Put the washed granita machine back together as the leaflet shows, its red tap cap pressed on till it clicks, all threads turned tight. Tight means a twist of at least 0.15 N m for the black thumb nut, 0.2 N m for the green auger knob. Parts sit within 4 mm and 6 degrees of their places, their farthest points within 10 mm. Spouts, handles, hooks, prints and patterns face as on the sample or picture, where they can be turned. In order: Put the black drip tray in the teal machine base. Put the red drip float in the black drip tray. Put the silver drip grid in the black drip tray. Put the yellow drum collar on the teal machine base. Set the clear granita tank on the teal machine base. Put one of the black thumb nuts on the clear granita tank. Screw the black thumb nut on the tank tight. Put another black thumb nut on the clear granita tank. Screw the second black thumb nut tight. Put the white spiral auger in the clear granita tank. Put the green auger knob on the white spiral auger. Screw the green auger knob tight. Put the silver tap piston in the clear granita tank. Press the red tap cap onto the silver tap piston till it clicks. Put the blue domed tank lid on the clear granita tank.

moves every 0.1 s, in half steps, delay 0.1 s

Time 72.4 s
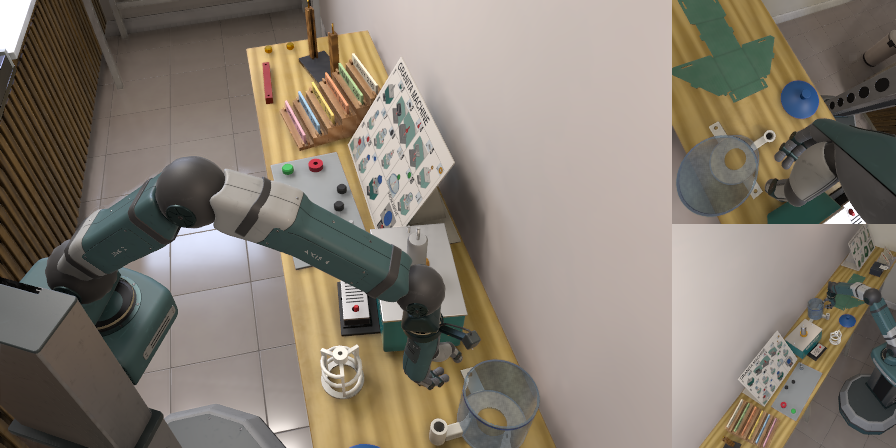C548 R534742375560576524432565466026t515527624i523568625m507567625e442646391

R535536470505528511500
R528534475501522508500
R518530486502514506500
R508520494501506502500
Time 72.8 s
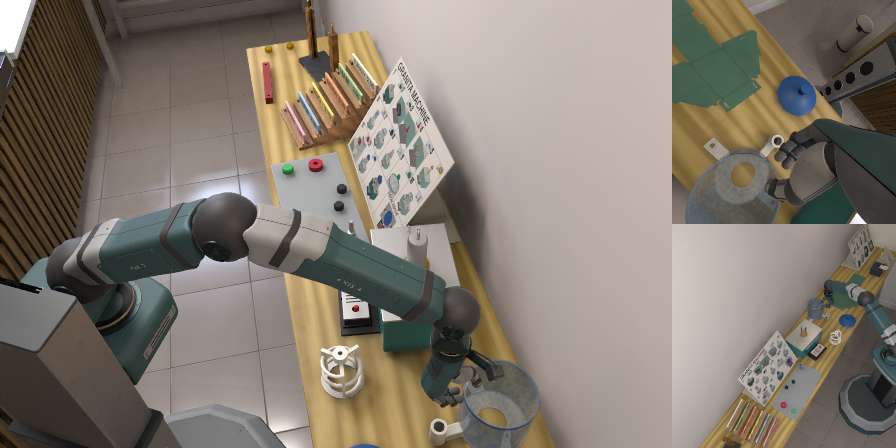C548 R540749369558580516424561478026t515527624i523568625m507567625e448657389

R502510499500502500500
hold
hold
R500500500
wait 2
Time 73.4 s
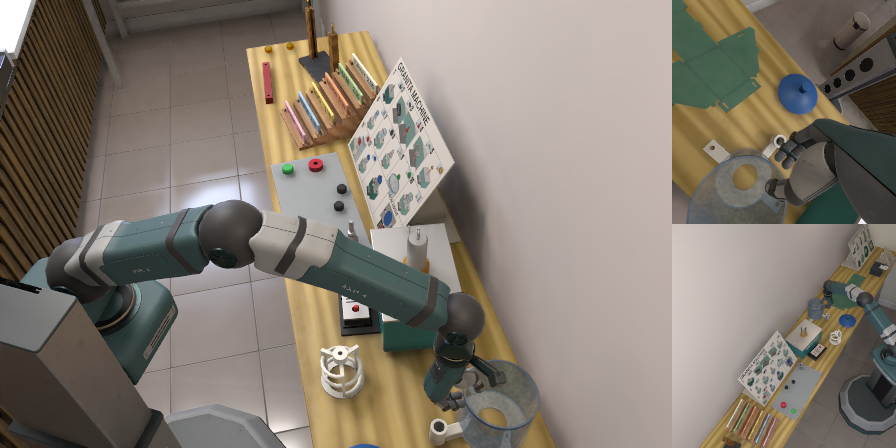C548 R540751369558580515423560480026t515527624i523568625m507567625e450660388

R500510500
R499524498
R499540498
R499546498
R500542500
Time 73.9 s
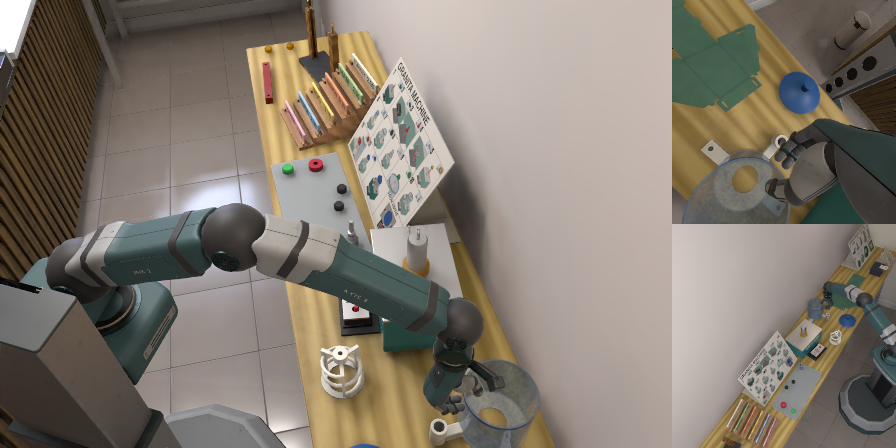C548 R540755369558580515423560480026t515527624i523568625m507567625e451662388

R500532500
R500522500
R498514501
hold
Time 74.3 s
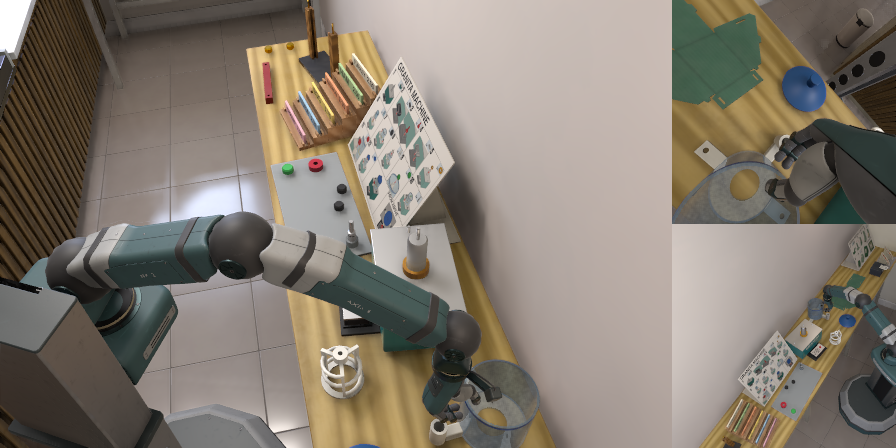C548 R540763369558580515423560480026t515527624i523568625m507567625e452666387

hold
hold
Rt500505500i500496500m500495500
hold
Rt500505500m500495500
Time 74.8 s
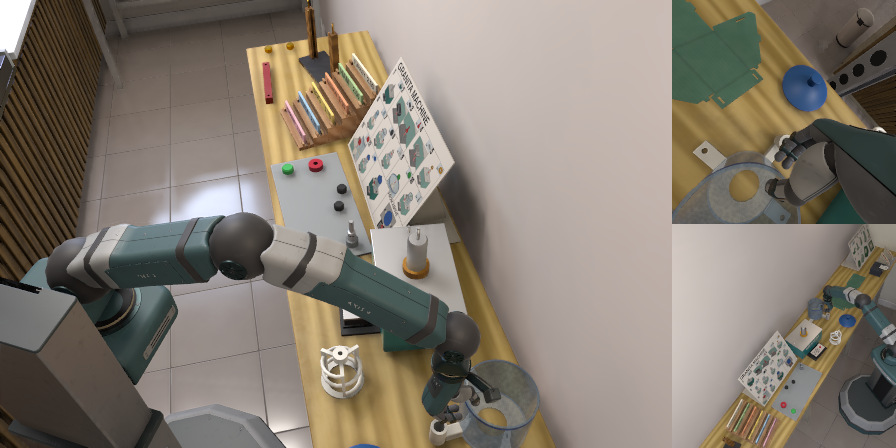C548 R540763369558580515423560480022t516529624i523566625m507565625e452666388

Rt500504500i500496500m500495500
Rt500504500i500496500m500495500
Rm500495500
Rt499504500i500496500m500495500
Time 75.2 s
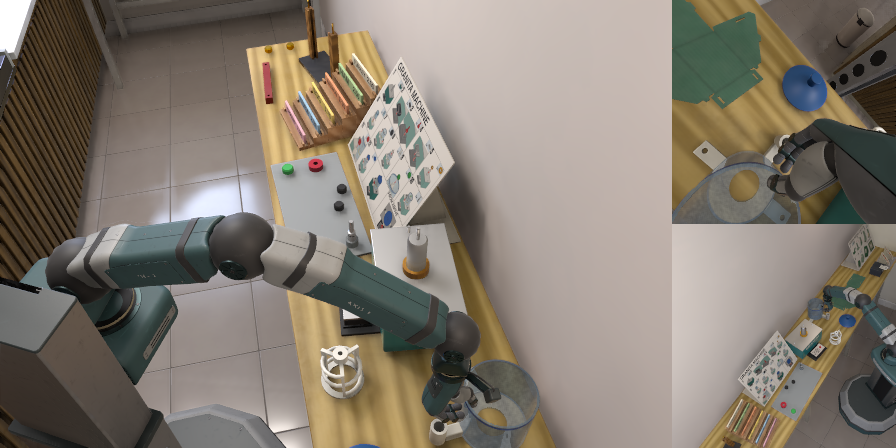C548 R540763369558580515423560480013t516533624i523562625m507560625e452666388

Rt499499500i500496500m500495500
Ri500496500m500499500
Ri500496500
R502500499i500496500
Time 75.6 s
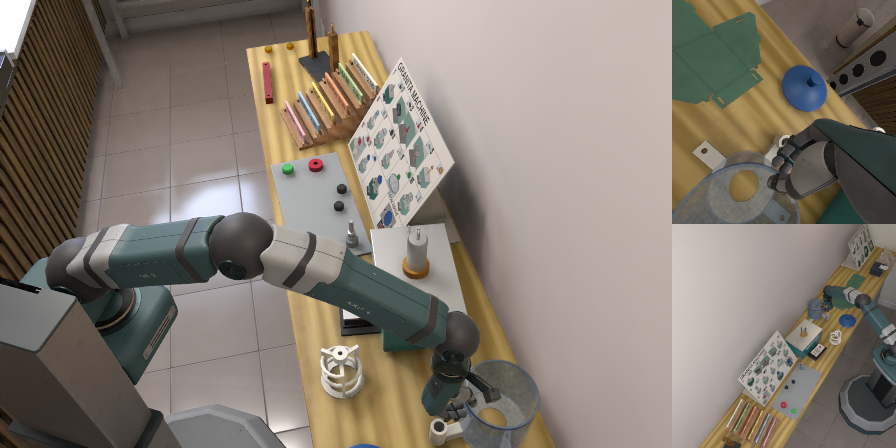C548 R540763369558580515423560480009t515532625i523557625m507556626e453666387

Ri500496500
Ri500495500
Rt501505499i500499499m500498499
Rt501509497i499498498m500496498
